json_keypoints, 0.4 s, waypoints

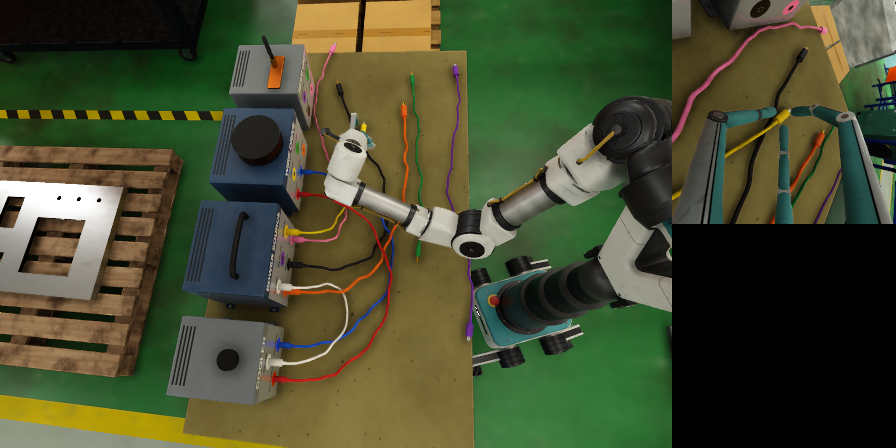R 422 -628 63, -23 -69 -69, -93 -5 37, 26, tips 0 -20 199, 17 10 198, -17 10 199. Base. Camera 541 16 1089, 2 -34 -94, -96 27 -12
{"arm": {"points": [450.1, -545.2, 145.3, 443.5, -626.5, 54.4, 400.6, -628.9, 71.3], "thumb": [0.0, -20.0, 198.8], "index": [16.7, 9.6, 198.3], "middle": [-16.6, 9.5, 198.6]}, "base": [0.0, 0.0, 0.000]}

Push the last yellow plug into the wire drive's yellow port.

{"arm": {"points": [425.1, -582.7, 123.0, 418.7, -653.2, 22.9, 371.7, -654.0, 38.9], "thumb": [0.0, -21.7, 199.8], "index": [18.3, 10.5, 199.3], "middle": [-18.3, 10.2, 199.4]}, "base": [0.0, 0.1, 0.000]}
